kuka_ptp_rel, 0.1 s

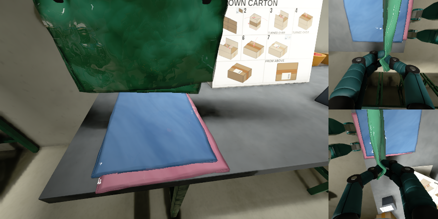R joints 96 51 -56 113 99 -103 87, 395 -89 252, 2 0 -100, 100 -5 2, 0, tips 0 -9 144, 12 3 146, -12 3 146. L joints 95 49 -55 110 98 -105 80, 405 89 253, 2 1 -100, -100 4 -2, 0, tips 0 10 144, 12 -2 145, -12 -2 146. Torso joints 470. Base. Head -7 40. Camera 191 -10 229, 76 -9 -65, -12 -99 0

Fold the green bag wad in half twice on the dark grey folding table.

R: PTP_REL {A1 0.37, A2 -0.25, A3 0.04, A4 -0.59, A5 0.41, A6 -0.67, A7 -0.08}
L: PTP_REL {A1 0.08, A2 0.10, A3 0.24, A4 0.37, A5 -0.03, A6 -0.14, A7 0.28}
SET_torso({t1 -1.2})
